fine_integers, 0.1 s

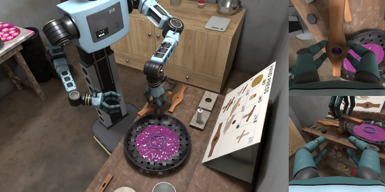R 306 -147 882, 66 71 -24, 73 -68 0, 55, tips 19 -36 131, 19 35 131, -19 35 131, -19 -36 131. L 461 -19 901, 0 2 -100, 100 -4 -1, 43, tips 19 29 130, 19 -30 131, -19 -31 131, -19 30 131. Base. Camera 1025 -522 1745, -55 42 -72, 67 74 -8
30554,-14651,88158,-19702,-8594,-15429,5516,1858,-3608,13083,1857,3528,13061,-1857,3528,13061,-1857,-3601,13061,46074,-1939,90135,-22549,-21659,-130,4318,1883,2910,13018,1857,-3028,13073,-1857,-3125,13063,-1857,3047,13060,0,0,0

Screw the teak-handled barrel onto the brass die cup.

30555,-14647,88141,-19695,-8606,-15448,5557,1858,-3615,13073,1857,3566,13064,-1857,3567,13064,-1857,-3638,13063,45604,-1968,90207,-14573,-27598,-105,2848,1884,1079,12546,2057,73,11969,-1657,75,11862,-1657,-63,11957,11,4,3
